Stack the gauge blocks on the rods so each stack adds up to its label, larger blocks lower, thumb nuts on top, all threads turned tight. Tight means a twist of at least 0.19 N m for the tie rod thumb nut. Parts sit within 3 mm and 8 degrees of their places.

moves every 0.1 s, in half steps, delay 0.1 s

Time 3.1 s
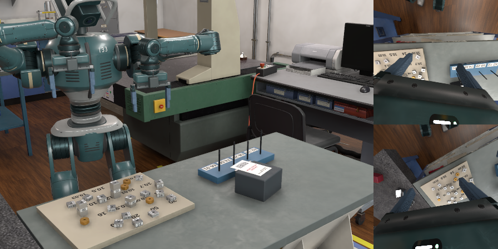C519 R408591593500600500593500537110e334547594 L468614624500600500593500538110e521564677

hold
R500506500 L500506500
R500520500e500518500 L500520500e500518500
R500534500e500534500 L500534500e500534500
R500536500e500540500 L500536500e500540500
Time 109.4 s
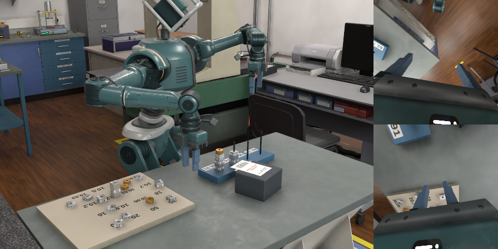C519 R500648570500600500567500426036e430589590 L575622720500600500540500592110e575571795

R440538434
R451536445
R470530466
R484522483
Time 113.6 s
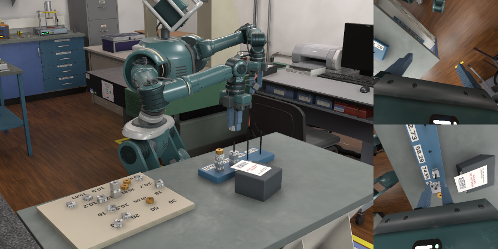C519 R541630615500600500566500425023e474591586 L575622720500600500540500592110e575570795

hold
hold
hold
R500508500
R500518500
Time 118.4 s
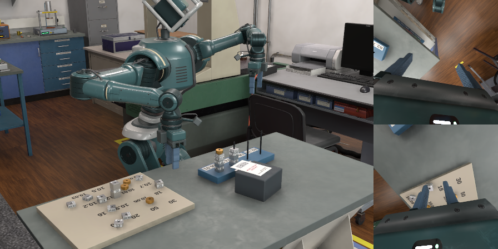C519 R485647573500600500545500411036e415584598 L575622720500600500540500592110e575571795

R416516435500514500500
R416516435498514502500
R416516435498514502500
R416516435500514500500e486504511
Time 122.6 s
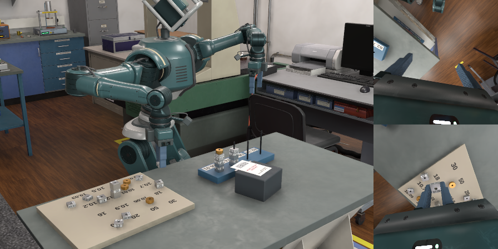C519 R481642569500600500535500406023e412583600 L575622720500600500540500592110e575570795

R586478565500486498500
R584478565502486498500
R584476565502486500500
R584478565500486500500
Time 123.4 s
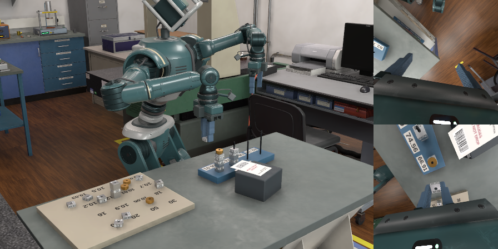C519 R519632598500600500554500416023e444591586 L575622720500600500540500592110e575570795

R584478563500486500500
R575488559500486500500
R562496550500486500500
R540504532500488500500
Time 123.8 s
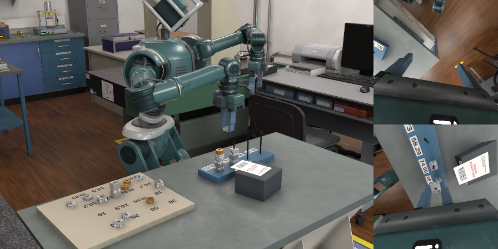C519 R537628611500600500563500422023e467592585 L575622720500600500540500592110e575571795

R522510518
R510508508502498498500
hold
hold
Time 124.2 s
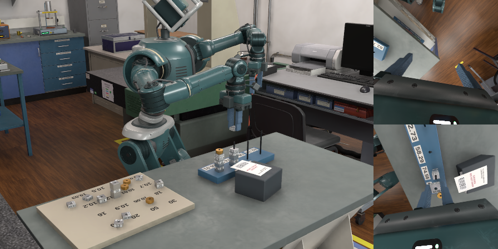C519 R541630615500600500566500425023e475593586 L575622720500600500540500592110e575571795

hold
hold
R500510500
R502520500
R502532500
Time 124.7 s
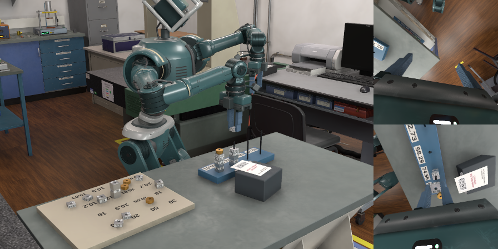C519 R541631615500600500566500425023e474593586 L575622720500600500540500592110e575571795

R502540502
R500538502
R500530500
R500520500
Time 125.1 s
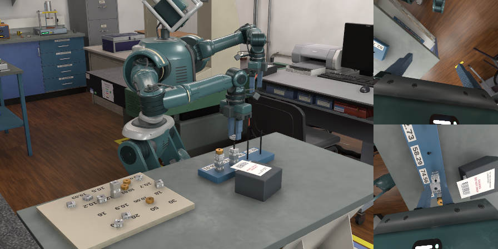C519 R542639615500600500566500425023e474596586 L575622720500600500540500592110e575571795

R500512500
hold
hold
R500500500
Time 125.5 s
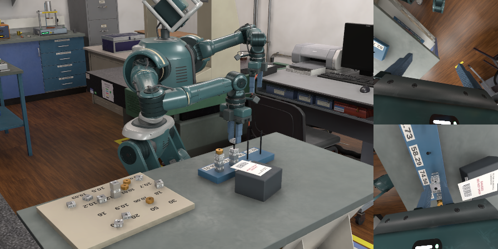C519 R542641615500600500566500425023e473597586 L575622720500600500540500592110e575571795

hold
R500502500
R500508500
R500514500
R500520500
R500522500
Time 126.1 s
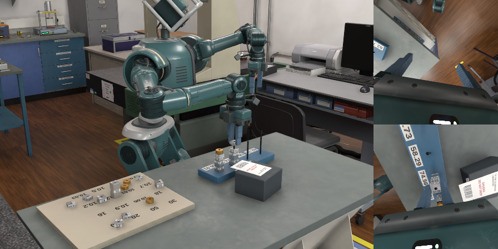C519 R542644615500600500566500425023e473598586 L575622720500600500540500592110e575571795

R498518500
R498512500
R500506500
hold
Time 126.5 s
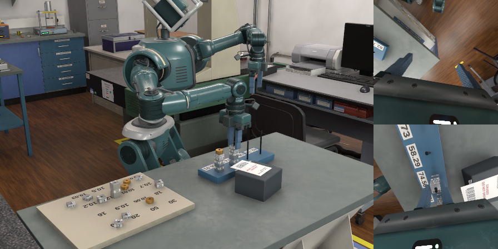C519 R542647615500600500566500425023e473599587 L575622720500600500540500592110e575571795

hold
R500498500500498500513
hold
R500498500500500500500
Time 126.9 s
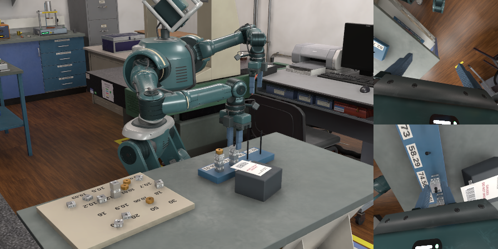C519 R542647615500600500567500426034e473599587 L575622720500600500540500592110e575571795

hold
hold
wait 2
R500486500
R500468500
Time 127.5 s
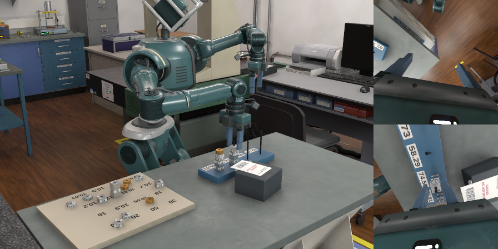C519 R542647615500600500567500425036e473599587 L575622720500600500540500592110e575571795

R495446497
R484432493
R460444486500492500500
R436466478500484500500
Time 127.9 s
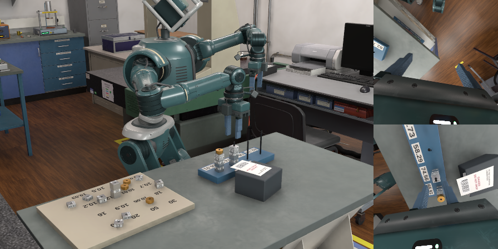C519 R539635614501600500567500426036e472596586 L575622720500600500540500592110e575571795

R415492470500476500500
R406512466500468502500
R404524466500464502500
R404526466500464500500
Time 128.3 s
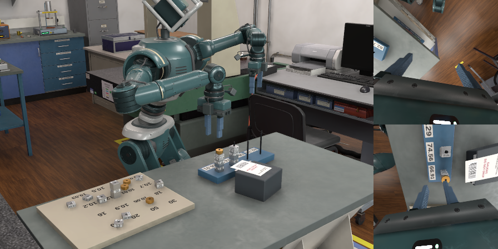C519 R520634608500600500581500441036e453593585 L575622720500600500540500592110e575571795

R402526467500464500500
R402526467500464502500
R404526466500464502500
R404526466500464502500e400472555
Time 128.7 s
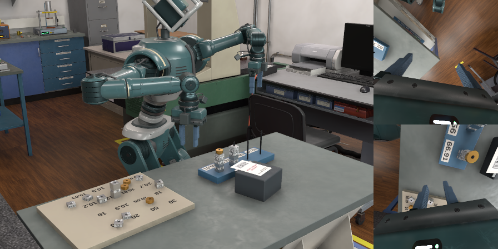C519 R499640600500600500594500465036e427587591 L575622720500600500540500592110e575571795

R404526466500464500500e408474564
R404526464500464500500e417474568
R402526467500462502500e427472570
R404526466500462500500e438478569
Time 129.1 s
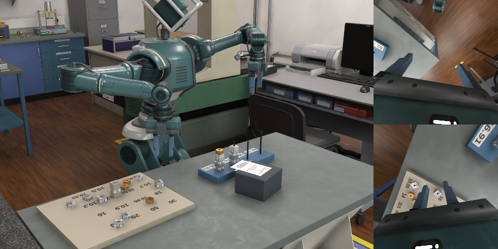C519 R478646593500600500600500492036e407581605 L575622720500600500540500592110e575571795

R404526466500464500500e451484564
R408528465498464502500
R420530471498464502500
R436530478500466500500
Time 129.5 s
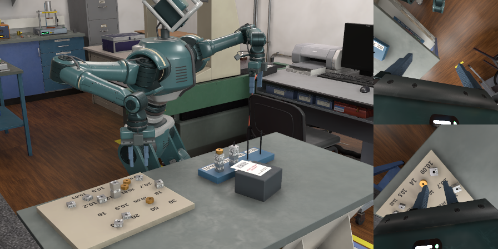C519 R457653586500600500598500519036e395576619 L575622720500600500540500592110e575571795

R458526485500472500500
R478520493500482502500
R491510498500490502500
hold
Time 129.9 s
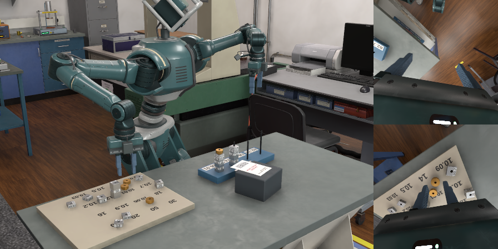C519 R449658583500600500593500536036e393575624 L575622720500600500540500592110e575571795

hold
hold
hold
R500508500
R500518500e501508496
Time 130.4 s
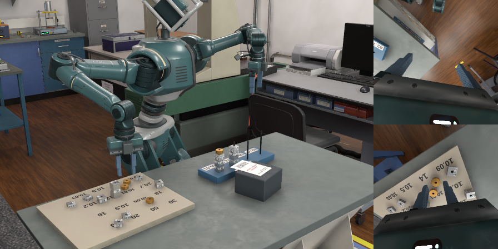C519 R449658583500600500593500537036e393575624 L575622720500600500540500592110e575571795

R500530500e502512491
R500534500
R500528498
R500516500500500500484
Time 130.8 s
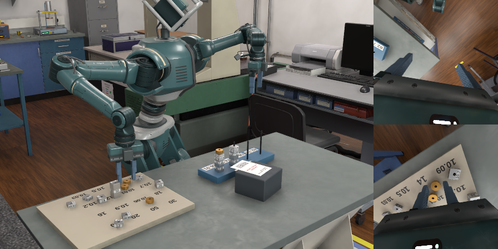C519 R449664583500600500593500537036e393577622 L575622720500600500540500592110e575570795

R500508500
hold
hold
hold
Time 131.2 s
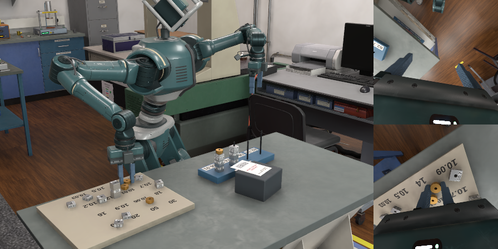C519 R449666583500600500593500537025e394577621 L575622720500600500540500592110e575571795

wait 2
R500488500
R502472502
R512450506
R525436509e494498510
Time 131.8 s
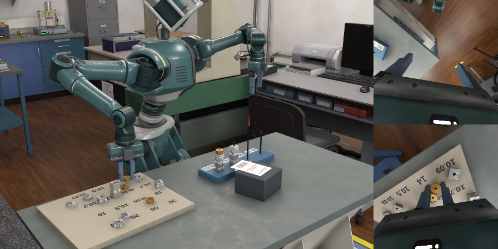C519 R449662583500600500593500537025e393576622 L575622720500600500540500592110e575571795

R549438516500496500500
R573448525500490500500
R587462532500482500500
R591470533502476500500
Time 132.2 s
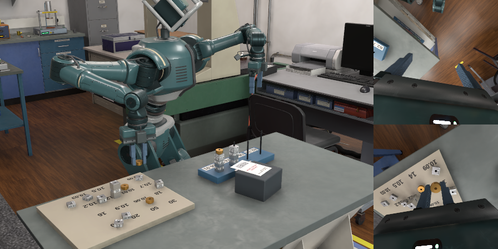C519 R462649587500600500591500542025e395576620 L575622720500600500540500592110e575571795

R591474533502474500500
R593476532500474500500
R593476532500474498500
R593474532502474498500
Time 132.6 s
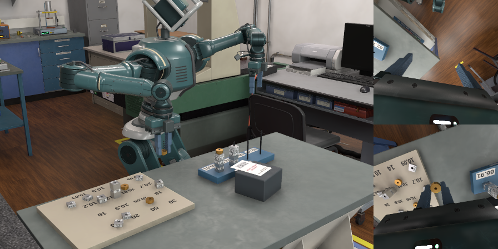C519 R482643594500600500581501559025e407580605 L575622720500600500540500592110e575571795

R593474532502476500500
R593474532500476500500
R593476532500474498500
R591476533500474498500
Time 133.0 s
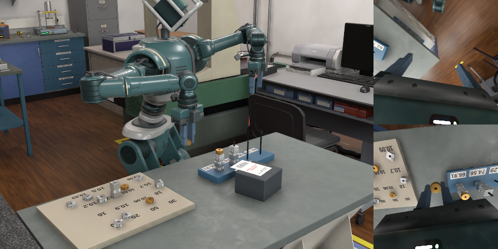C519 R503637602500600500568500573025e426586592 L575622720500600500540500592110e575571795

R591474533500476500500
R593474532500476500500e616516480
R593476532500474500500
R591478531500474498500
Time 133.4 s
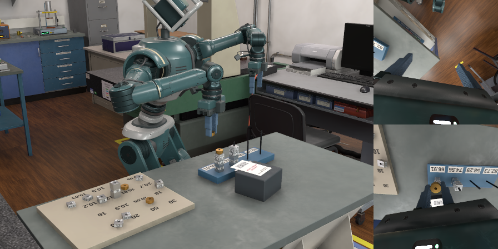C519 R523631608499600500553500585025e451592585 L575622720500600500540500592110e575571795

R580486527502474498500
R566494522500476498500
R543504517500482500500
R523508509500488500500
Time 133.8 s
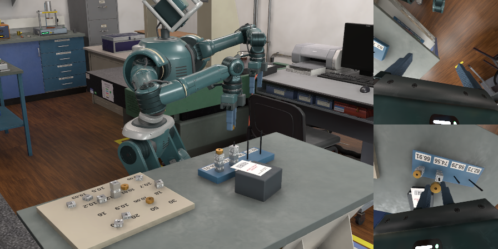C519 R540629614500600500536500593025e472593586 L575622720500600500540500592110e575571795

R509508502
R502504502500498500500
hold
hold
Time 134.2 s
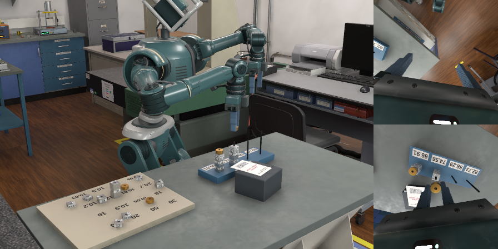C519 R541630615500600500532500595025e475594586 L575622720500600500540500592110e575571795

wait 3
R500508500
R500518500
R500532500
R500540500
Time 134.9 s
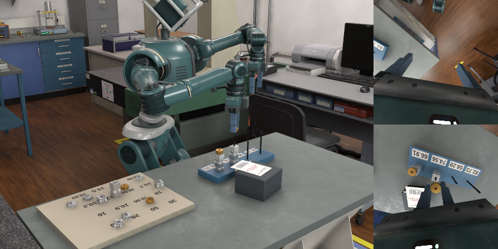C519 R541632615500600500532500595025e475595587 L575622720500600500540500592110e575571795

R500538500
R500530500
R500520500
R500512500
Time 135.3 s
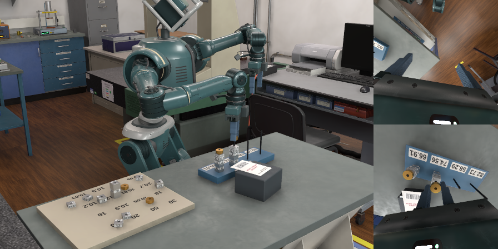C519 R542640615500600500532500595025e474598587 L575622720500600500540500592110e575571795

hold
R500502500
hold
hold
R500506500
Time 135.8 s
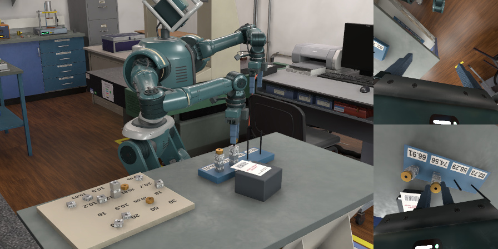C519 R542642615500600500532500595025e473598587 L575622720500600500540500592110e575571795

R500512500
R500512500
R500508500
hold
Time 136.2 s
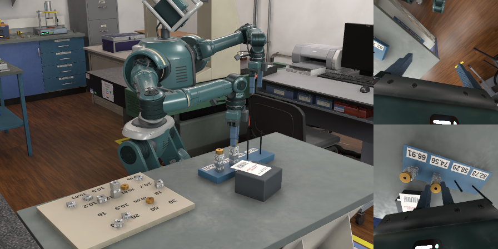C519 R542644615499600500532501595025e473599587 L575622720500600500540500592110e575571795

hold
R500504502502544500504
R500504502502590500500
R500504502500608500500
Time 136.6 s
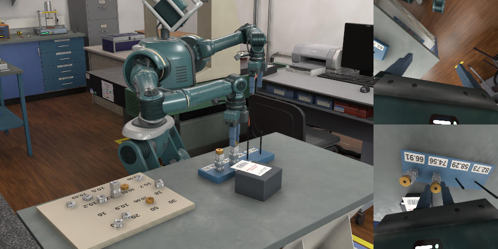C519 R542644615500600500553500585025e473599587 L575622720500600500540500592110e575571795

R500504502500610500500e500498500
R500504500500610500500
R500504500500610500500
R500504500500610500500
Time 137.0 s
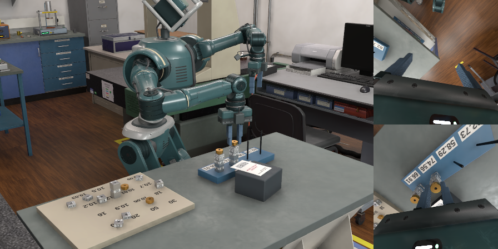C519 R542644615500600500598500520025e473599587 L575622720500600500540500592110e575571795

R500504500500610500500
R500504502500610500500
R500502502500610500500
R500502500500610500500
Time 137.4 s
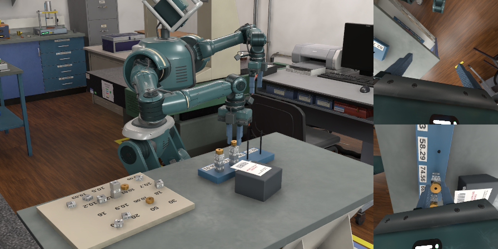C519 R542644615500600500581500442025e473600587 L575622720500600500540500592110e575571795

R500502500500608502500e504498501
R500502500500608502500
R500502500500608500500
R500502500500608500500
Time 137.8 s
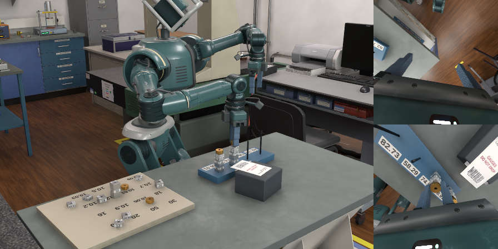C519 R542644615500600500512500401025e473600587 L575622720500600500540500592110e575571795

R500502500500608500500
R500502500500610500500
R500502500500610502500
R500502500500608502500
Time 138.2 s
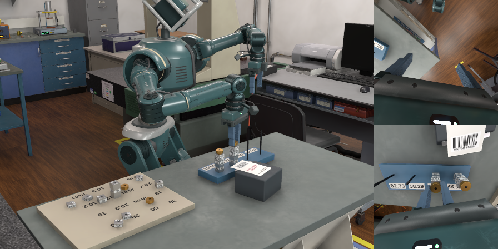C519 R542644615500600500436500423025e473602587 L575622720500600500540500592110e575571795

R500502500500608500500e500498500
R500502500498608500500
R500502500500608502500
R500502500500608502500
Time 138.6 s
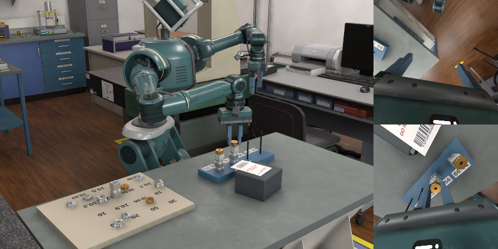C519 R542644615500600500400500494025e473602587 L575622720500600500540500592110e575571795

R500502500500610502500
R500502500500610500500
R500502500500600500508
R500502500500564502500
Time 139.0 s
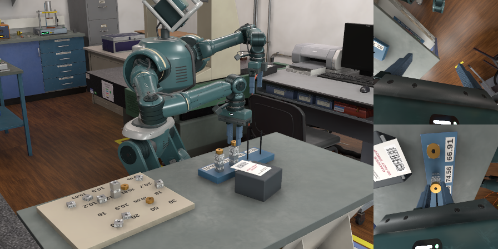C519 R542644615501600500428500569025e473603587 L575622720500600500540500592110e575571795

R500502500500518500510
R500502500500462500507
R500500500500418500500e500490498
R500498500500400500500
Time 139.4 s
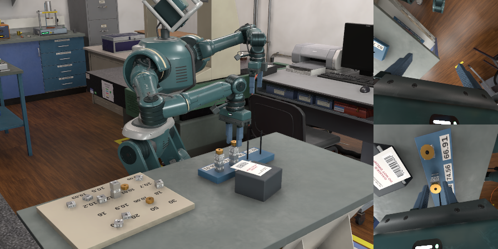C519 R541644615500600500426500567032e473604587 L575622720500600500540500592110e575571795

R500498500500396500500
R500500500500396500500
R500500500500396500500
R500500500502396500500
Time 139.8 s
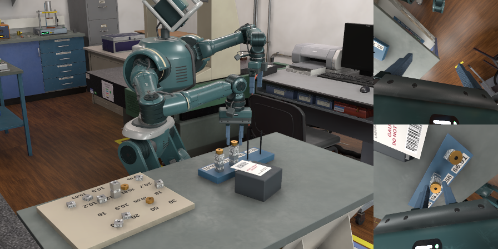C519 R541644615500600500400500495032e473602587 L575622720500600500540500592110e575571795

R500500500502396500500
R500500500500396498500
R500500500500398498500
R500500500500398500500
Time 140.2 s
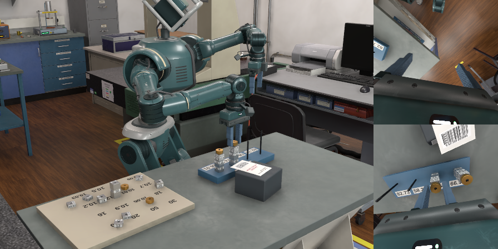C519 R541644615500600500433500426032e473602587 L575622720500600500540500592110e575571795

R500500500500396500500
R500500500500396500500
R500500500500396500500e500490498
R500500500500396500500
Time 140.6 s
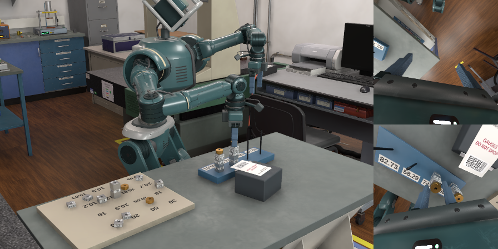C519 R541644615500600500505500400032e473601587 L575622720500600500540500592110e575571795

R500500500500398500500
R500500500502398500500
R500500500502396500500
R500500500500396500500
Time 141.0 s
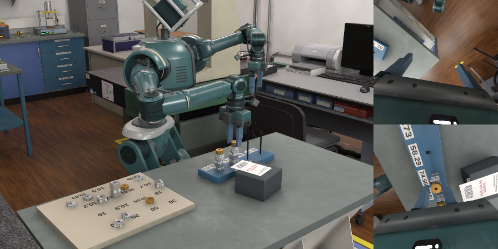C519 R541644615500600500574500432032e473600587 L575622720500600500540500592110e575571795

R500500500500396498500
R500500500500396500500
R500500498500396500500
R500500500500398500500
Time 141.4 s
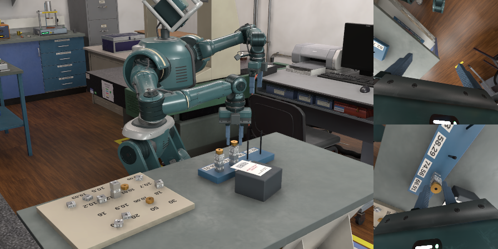C519 R541644615500600500600500505032e473600587 L575622720500600500540500592110e575571795

R500500500500398500500
R500500500500396500500
R500500500502396500500e498492498
R500500500500396500500
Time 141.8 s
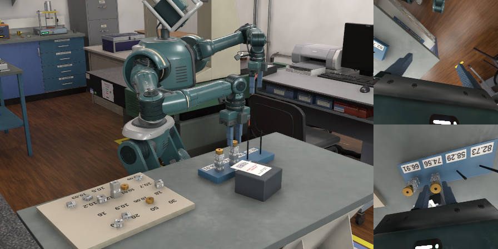C519 R541644615500600500568500574032e473600587 L575622720500600500540500592110e575571795

R500500500500404500496
R500500500500438500500
R500500500500476500486
hold
